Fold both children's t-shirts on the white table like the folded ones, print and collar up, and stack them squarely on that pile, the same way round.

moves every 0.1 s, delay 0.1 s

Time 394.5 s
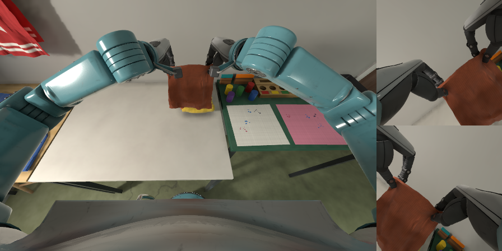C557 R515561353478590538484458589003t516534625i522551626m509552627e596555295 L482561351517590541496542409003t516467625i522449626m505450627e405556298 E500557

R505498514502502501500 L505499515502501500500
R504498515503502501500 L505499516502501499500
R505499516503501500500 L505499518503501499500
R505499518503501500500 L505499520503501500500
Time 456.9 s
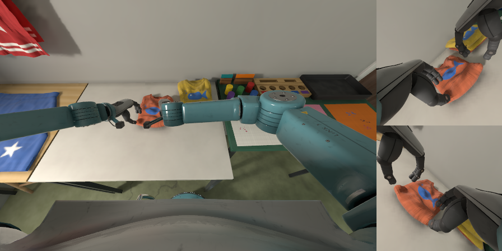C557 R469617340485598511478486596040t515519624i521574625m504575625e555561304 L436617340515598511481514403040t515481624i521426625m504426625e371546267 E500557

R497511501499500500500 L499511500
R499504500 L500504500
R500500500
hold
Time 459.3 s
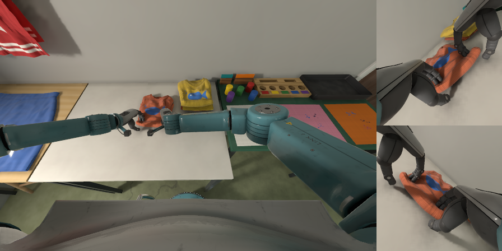C557 R468633341486598509477487597040t515519624i521574625m504574626e550569300 L435633341515598510481512403040t515481624i521426625m504426625e375554270 E500557

hold
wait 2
Ri500497500m500498500 Lt500498500i500501500m500501500
R500501501t500504500i500492499m500494499 L500501501t500494500i500505500m500505500
R499501502 L500501502
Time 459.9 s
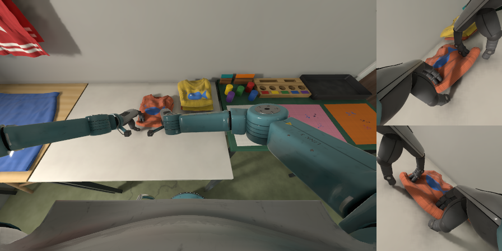C557 R468634341486598510477487597040t515519624i521574626m504574626e550569300 L435634341515598510481513403040t515481624i521426625m504426625e375554270 E500557

R499501502i500493500m500494500 L501501503t500495500i500505500m500505500
R499501502t500503501i500495500m500495500 L501501503t500496500i500505500m500505500
R500501503t500503501i500494500m500495501 L500501503t500496500i500505500m500505500
R500501503t500503500i500493499m500495500 L500501503t500496500i500505500m500504500
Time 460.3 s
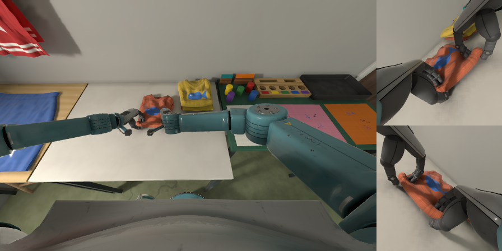C557 R467634342485598510477487597029t515523624i521566626m504567625e549569300 L435634342515598510481513403028t515474625i521432625m504431625e376554271 E500557

R500501503t500505500i500493500m500495500 L501501502t500495500i500505500m500504500
R499502503t500506500i500494500m500494500 L501501502t500495500i500505500m500504500
R499501503i500494500m500495500 L500501503t500495500i500505500m500504500
R500501502t500506500i500493500m500495500 L500502503t500495500i500506500m500504500
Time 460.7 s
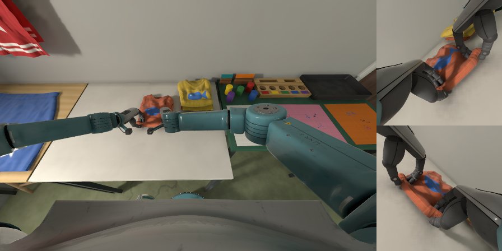C557 R467634344485598510477487597019t516527625i521560626m504562625e549569300 L435634343515598510481513403018t515469625i521437626m504436625e376555272 E500557

R500502502t499507499i500492499m500494499 L501502502t500495500i500506500m500504501
R500502503t499508500i500491499m500494500 L501502502t500494500i500506500m500504501
R500502503t499503499i500491498m500494500 L500502503t500493499i500507499m500505500
R500502503m500495500 L500502503t500494499i500508499m500506500
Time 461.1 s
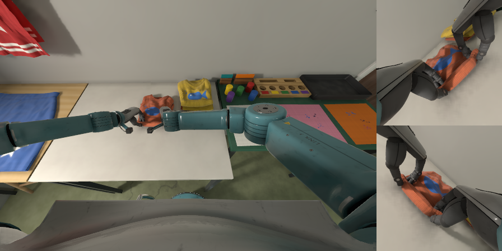C557 R467633345485598510477487597009t516532625i522554626m504556626e548569300 L436634344515598510481513403010t515466625i521442626m504440626e376555273 E500557

R500502502i499497499m500494499 Lt500497499i500508499m500506500
Rm500493499 L500502500i500503499m500506500
R500502500 Lt501493498i500505498m500502499
Rt500514497i499492497m500497498 Lt502478494i499513495m500506497
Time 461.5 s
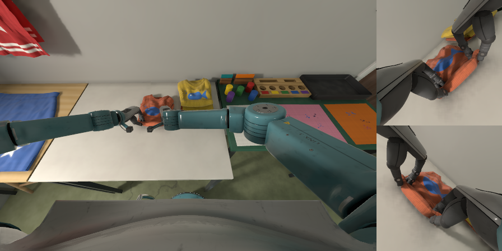C557 R467633345485598509477487597007t515528625i521550626m504552626e548569300 L436633345515598510481513403007t515468626i522446627m504445626e377554273 E500557

Rt502527491i498484493m501493495 Lt504466487i498520491m500510495
Rt504538484i497477488m501489493 Lt505459481i497523488m501512494
Rt504538484i497477488 Li497524488m501512494
hold
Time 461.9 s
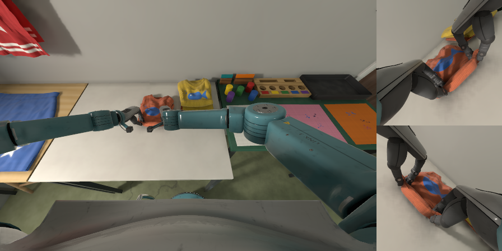C557 R467633345485598509477487597004t516530625i522548625m504550625e548569300 L436633345515598510481513403004t514465626i521448626m504446626e377554273 E500557

Rt504538483m503489494
Ri497476487
R501498503501500500500m503488494 L500498502501500499500
R501493507503501501500 L500493506503500499500
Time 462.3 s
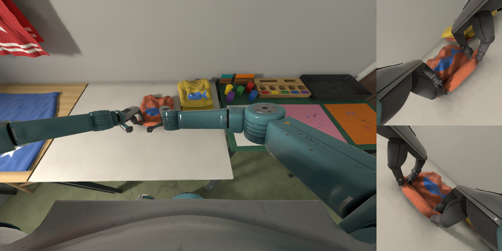C557 R466633345485598509477487597004t516531625i521549625m503550625e548569300 L436633345515598510481513403003t514465625i521447626m505446626e377554273 E500557

R501488510504501501500 L499488509504499499500
R500485510505501502500 L499485510505499498500
R500483510506502502500 L499483511505499498500
R500483511506502502500 L499483511506498498500
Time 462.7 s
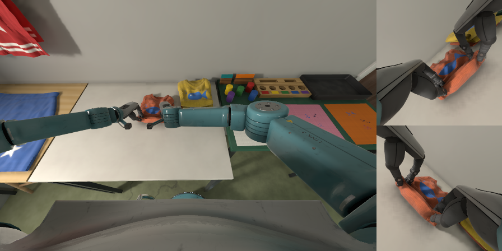C557 R467628349483597516479481596004t516531625i521549625m506551626e549567300 L436628349517597516482519403003t514465625i521447626m505445626e376554272 E500557

R501483513506501502500 L499482512506498498500
R501482514507501502500 L499483512506498498500
R500481514507502502500e501492504 L500481515507499498500
R500480514506502502500e500491504 L499481515507498498500
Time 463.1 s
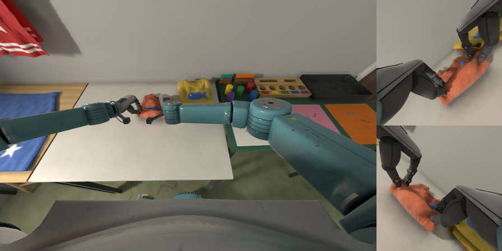C557 R467620355481595525482471594004t516531625i521549625m506551626e550566301 L435620354519595525486528405003t514464625i521447626m505445626e375553271 E500557

R500480516506502502500e499492504 L499479516507498498500m500513493
R500480517506502502500e499493503 L499479517507498499500
R500479518507502502500e498493503 L499479518507498499500
R500478519508502502500 L499478519507498498500
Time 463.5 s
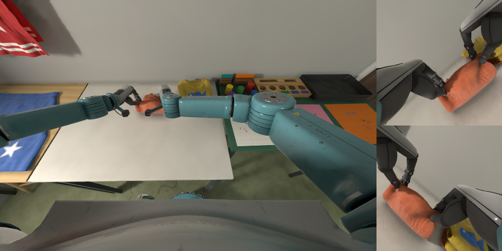C557 R467611362479592534486463592004t516532625i521550625m506551626e550562303 L435611362520591535489538408003t514464625i521447626m503445626e375553271 E500557

R500478519507502502500 L499478519507498498500
R500477519507502502500 L500477520507498498500
R501476519508502502500 L500476519508498498500
R501476519508502502500 L499476519508498498500e503497506
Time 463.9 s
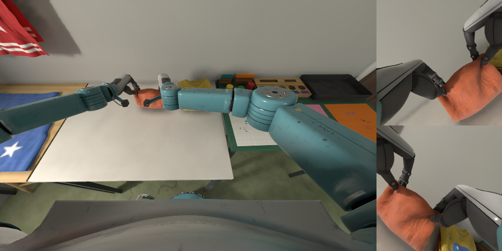C557 R467601371478587544490453587004t516532625i521550625m506551626e549559304 L435601371521587545493547412003t514464625i521447626m503445626e377553273 E500557

R500474519507502502500 L499474519507498498500
R500472519507501502500e496487503 L500472519507498498500
R500471518507501502500e497486503 L500471518507499498500
R501470518507501502500e497487503 L500470518507499499500
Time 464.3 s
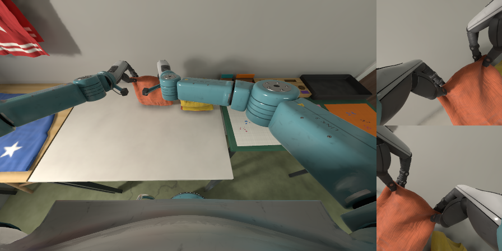C557 R467589380476581554493443582003t516532625i521550625m506551626e547555305 L435589379523581554496556418003t514464625i521447626m503445626e378552276 E500557

R501471518507501502500e497489503 L500470518507498499500
R501471518507501502500 L501471518507498498500
R501473517507501502500m499487492 L501473518507499498500
R502474517507501502500 L502475517507499498500
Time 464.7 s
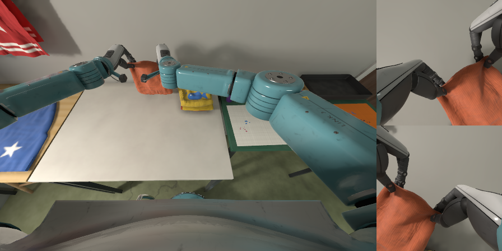C557 R467576388475574562496435576003t516532625i521550626m506551626e546550306 L435576387523574563499564424003t514464625i521447626m503445626e380550279 E500557

R508476516507501502500 L508476516507499499500
R516476516507502502500 L516476516507499499500
R524480516507502501500e515492503 L524480516507499499500
R528486515506501501500 L528486515507498499500
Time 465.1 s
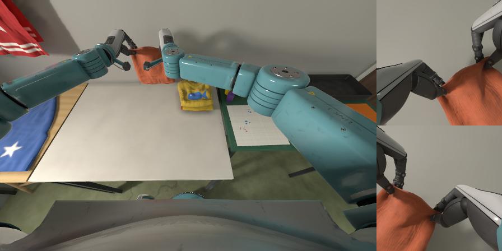C557 R471565395475567570500428569003t516532625i521550626m507551626e546547307 L440566395524567570502572430003t514464625i521447626m503445626e385550284 E500557

R529492514505500501500 L529492514506499499500
R528497514504500501500 L529498513504499499500
R529500513503501501500 L528500512e523504516
R530501511503501501500 L529500511503499500500e524503515
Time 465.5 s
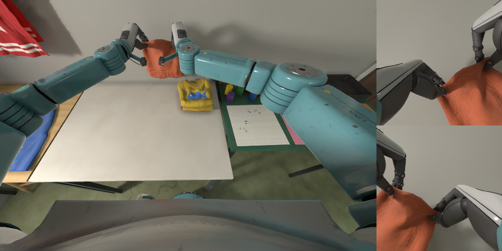C557 R484563402474562574501423564003t516532625i521550626m507551626e555546308 L452563401523562575504576435003t514464625i521447626m503445626e395554292 E500557

R529501510 L529500511503500500500
R529501510502500500500 L530501510503500499500
R529501510503500500500e518499499 L528500510
R528500510 L528501509502499500500
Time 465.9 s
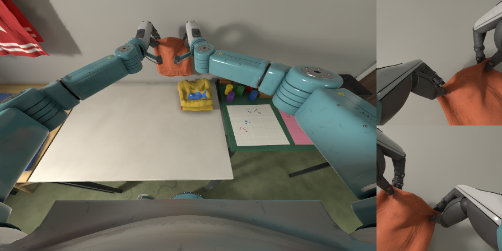C557 R496563406474560576502422562003t516532625i521550626m507551626e563548308 L465563406523559577504579438003t514464625i521447626m503445626e405556298 E500557

R527499510502501500500 L527499509503499500500
R526500509502501501500t503536484 L525500508
R524501509502501501500 L524501508502500500500
R522502509502500500500 L523501509502500500500
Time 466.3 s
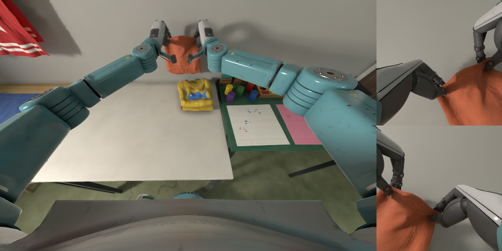C557 R508563411475557578503420559003t516532625i521550626m507551626e570548307 L476563410523557579505580440003t514464625i521447626m503445626e417558302 E500557

R521503508 L521503508502500499500
R520504508501500500500 L520504508e524498505
R519505507 L519506507501499500500
R518505507502501501500 L518504507502499500500
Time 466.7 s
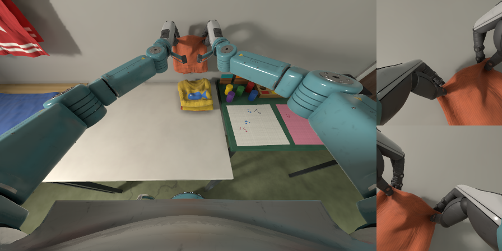C557 R517564414475556579503419558003t516532625i521550626m507551626e573549306 L485564414523555580505581442003t514464625i521447626m503445626e428558304 E500557

R517505506e503502499 L517505506
R516506506501500500500e503501499 L515505505
R510503504 L510503503501500500500
R504502502 L504502502
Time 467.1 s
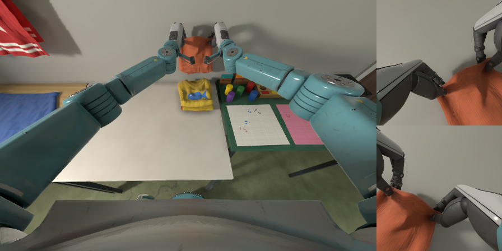C557 R524566417475554580504418557003t516532625i521550626m507551626e575551305 L492567416523554581506582443003t514464625i521447626m503445626e439558305 E500557

hold
hold
hold
hold
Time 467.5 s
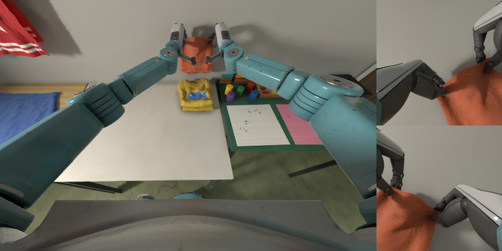C557 R524567417475554580504418557003t516532625i521550626m507551626e575551305 L492567417523554581506582444003t514464625i521447626m503445626e441558305 E500557

hold
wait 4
R500500499 L500500499
R500503498 L499503498
R499507496501500500500 L498506497
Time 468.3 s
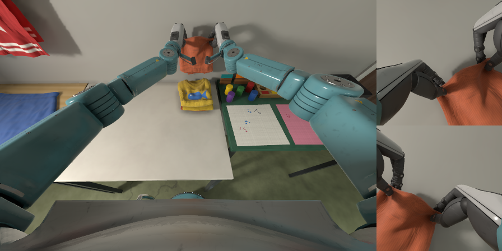C557 R524567417475554580504418557003t516532625i521550626m507551626e575551305 L492567416523554581506582444003t514464625i521447626m503445626e441558305 E500557

R499509495 L498508496
R499509495 L498509495
R499510495 L499510495
R499511495 L500511495
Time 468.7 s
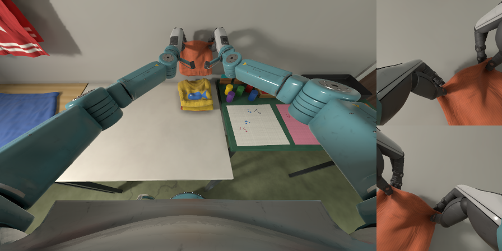C557 R524571415475554581504417556003t516532625i521550626m507551626e576554304 L491571415523554581506582444003t514464625i521447626m503445626e439560304 E500557

R500513495 L499512495499500500500
R500514495499500500500 L499513495
R500513494 L500514494499500500500
R500512493499500500500 L500513492499500500500
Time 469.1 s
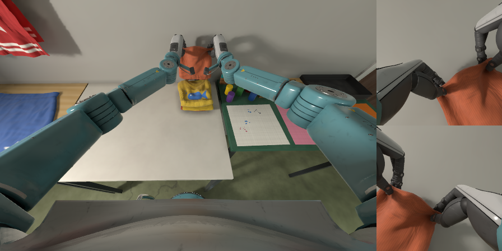C557 R523576413475554580503418557003t516532625i521550626m507551626e576557303 L491576412523555581506582443003t514464625i521447626m503445626e438563302 E500557

R501511490498500500500 L500510490498500500500
R500509487497500500500e511499497 L500509488497501501500
R501509485497499500500 L501508485497501501500
R500508484497499499500 L500509484497501500500
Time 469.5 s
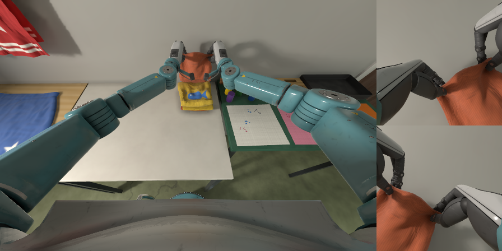C557 R523581408475557578503420559003t516532625i521550626m507551626e579558302 L491581408523558578505580440003t514464625i521447626m503445626e434567301 E500557

R500509485496499499500 L500509484497501500500e486504497
R500510486496499499500 L500509485496501501500
R500512486496499499500 L500511486495501501500
R500512486495499499500 L501512486495501501500
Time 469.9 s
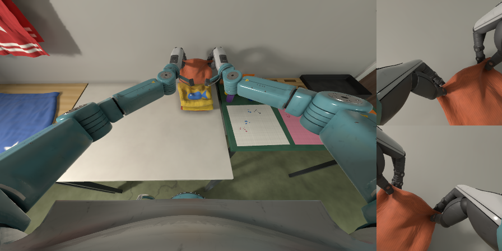C557 R524585402474561575501423564003t516532625i521550626m507551626e585559300 L492585401523562575503576436003t514464625i521447626m503445626e429569299 E500557

R500512486495499499500 L500512486495500501500
R501512486495499498500 L500512487495501501500
R500513486494499498500 L500513487495501502500
R500513487494499499500e506496499 L501513487494501502500
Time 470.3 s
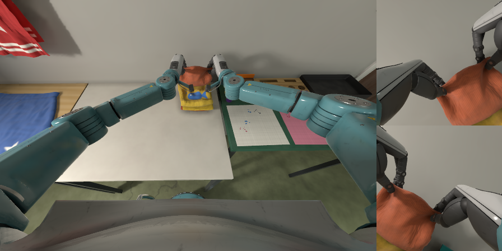C557 R524591395475568569499428570003t516532625i521550626m507551626e589559298 L492590395523568570501572430003t514464625i521447626m503445626e425571297 E500557

R500513488494499499500 L500513487494501501500
R500512489494499498500 L500512488494501501500
R500508493 L500508493
hold
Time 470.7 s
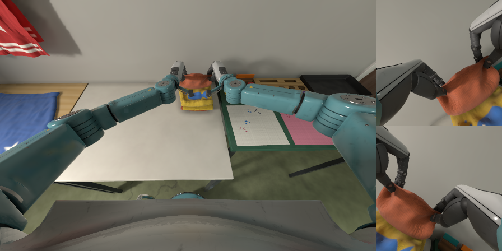C557 R524596390476574563496434575003t516532625i521550625m507550626e591558297 L492596389522574564499565424003t514464625i521447626m503445626e422572296 E500557

L500500500499500500500
R500499500
hold
L500500500
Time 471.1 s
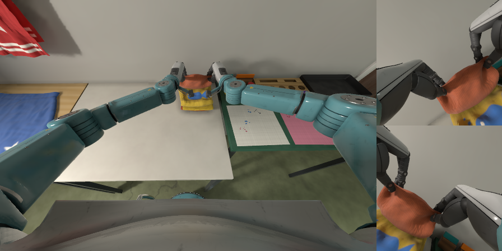C557 R524596390476574563496434575003t516532625i521550625m507550626e591558297 L492596389522575563499564424003t514464625i521447626m503445626e422572296 E500557

R500500500
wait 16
R500504497498500500500 L500504497499500500500
R500508494496500500500 L500508494497501501500
R500510492495499499500 L500510492496501501500
R500511491495499499500 L500511491496501501500e496499500
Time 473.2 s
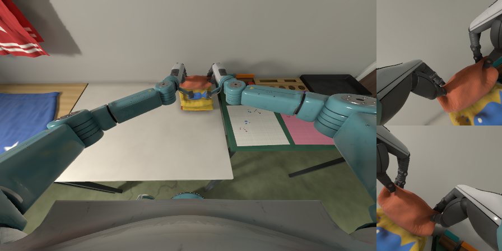C557 R524598388476575561496437577003t516532625i521550625m507550626e592558297 L492598388522576561498563422003t514464625i521447626m503445626e421572296 E500557

R500512490495499499500 L500513490495501501500
R500513489494499498500 L500513490494501501500
R500513489493499498500 L500513490494501502500
R501512490493499498500 L500513490494501502500
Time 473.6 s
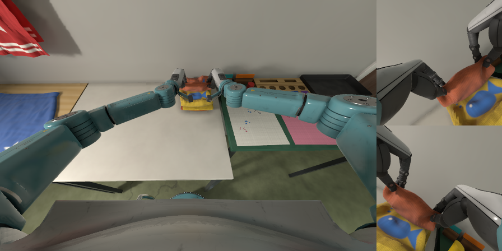C557 R524603384476581554494443582003t516532625i521550625m507550626e593557296 L492603383522580555496557418003t514464625i521447626m503446626e420572295 E500557

R501512491493499498500e501494502 L500513491493501502500
R500511491494499498500e500494502 L500512492493501502500
R499510492494499498500e500495502 L500510492494501501500
R500509493495499499500e500496502 L500508493495501501500
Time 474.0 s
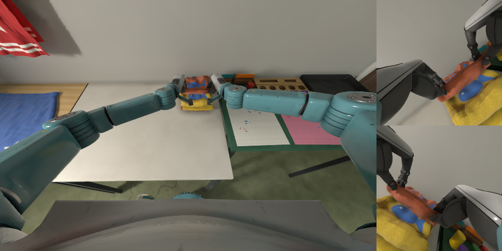C557 R524609379478586546491451587003t516532625i521550625m507550625e594555296 L492609379520586547493549413003t514464625i521448626m503446626e419572295 E500557

R500508494495499499500e500497501 L500507494495501501500
R500506496496499499500e500497501 L501505496496501501500
L500503497498500501500
R500501499m498488494
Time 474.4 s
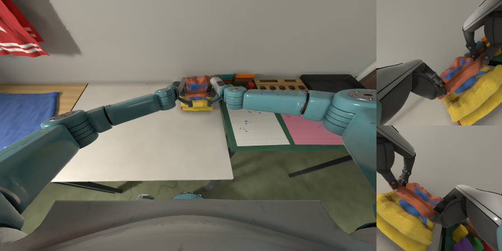C557 R524612377479589540489458590003t516531625i521549625m507550625e593554297 L492612376520589541491543410003t514464625i521448626m503446626e418572295 E500557

L500500500
hold
Rt504538483
hold
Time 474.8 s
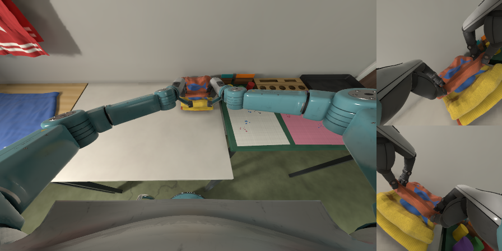C557 R524612376479590539489458590003t515531625i521549625m502549625e594554297 L492612376519589540491542410003t514464625i521448626m503446626e419572295 E500557

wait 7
R500500498 L500500498
R500500496 L500500497
R500500496 L500501496
R500501496 L500501496
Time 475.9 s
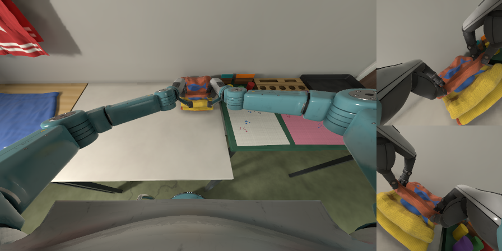C557 R524612375479590539489458590003t515531625i521549625m502549625e594554297 L492612375519589540491542410003t514465625i521448626m503446626e418572295 E500557

R500501496 L500500495
R500500496 L500500496
R500500497 L500500497
hold
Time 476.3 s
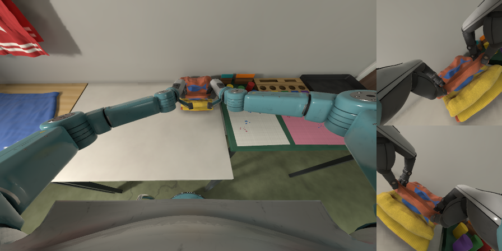C557 R524612374479590539489458590003t515531625i521549625m502549625e595554296 L492612373519589540491543410003t514465625i521448626m503446626e417572294 E500557

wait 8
Rt504537485i497476488 Lt506463482i497524488m502512494
R500499499t502523492i499489495m502499498 L500499499t504477491i499512495m501501498
R500498498t500496499i501517502m501520501 Lt501506499i500486501m501487500
R500497499t499476500i500536501m501535501 L500498499t501528500i500467501m500475500
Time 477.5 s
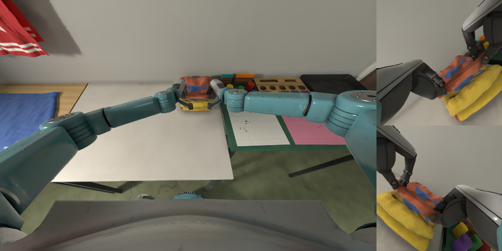C557 R524612373479590539489458590004t516532625i522550626m502551626e595554296 L492612373519589540491542410004t514464625i522447626m504444626e417572294 E500557

R500497499t499472499i500535499m501534499 L500497498t501532499i499467498m501470499
R500498498i499523498m502521499 L500497498i499477497m500478499
R500497497t500491499i499509498 L500497498t500510499i499491498
R500497496t500498500 L500497497t500502500m500497500
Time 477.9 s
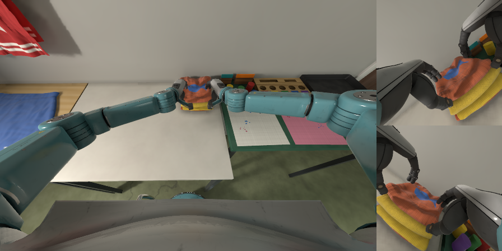C557 R524611372479590539489458590064t515507624i521585626m504586625e596554296 L492611372519589540491542410064t515493624i521414625m504414625e417572294 E500557

R500496496i500501500 L500496496t500499500
R500495496t500501500 L500496495
R500494495 L500494495
R500494494 L500493494e496495501
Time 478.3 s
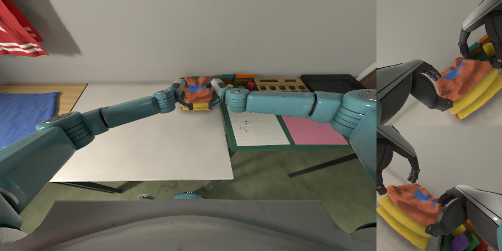C557 R524609371479590539489458590066t515506624i521587625m505587625e597553295 L492610370519589540491542410066t515493624i521413625m504413625e416572294 E500557

R500492493 L500492493
R500490492 L500490492
R501488492 L499488492
R501487491 L499486492
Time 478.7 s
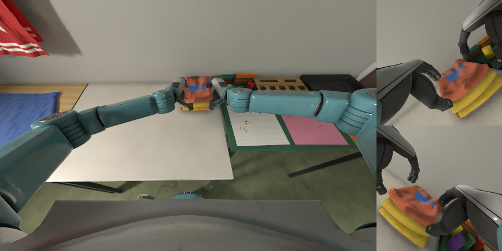C557 R524606368479590539489458590065t515507624i521587625m505587625e599552294 L492606367519589540491543410066t515493624i521413625m504413625e414571294 E500557

R502486490 L498486490
R503485489e508488497 L497486489
R506485489 L495486488
R507486489 L493486488
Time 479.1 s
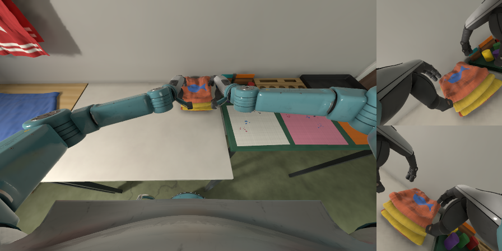C557 R525600363479589539489458590065t515507624i521587625m505587625e602548293 L491600363519589540491543410066t515493624i521413625m504413625e411569294 E500557

R510488488 L491488489
R511489489 L490489489
R511492490 L489491490e487493497
R509494492 L490494492
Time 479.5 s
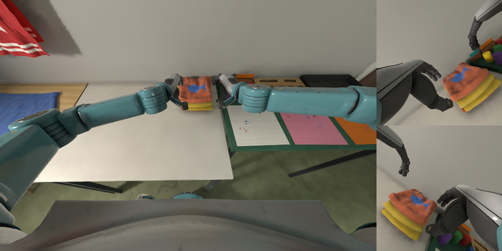C557 R530595359479590539489458590065t515507624i521587625m505587625e607545290 L487595358519589540491543410066t515493624i521413625m504413625e406568293 E500557

R506497495 L494497496
L498499498
hold
hold
L497492505500502500500
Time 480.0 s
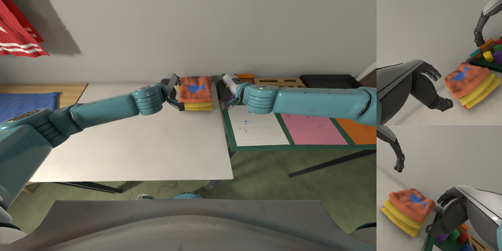C557 R532593357479590539489458590065t515507624i521587625m505587625e610544287 L485593356519589540491542410066t515493624i521413625m504413625e403566292 E500557

L494483510501505501500
L492477513501507501500
L491474514501507501500
L490472516501508502500
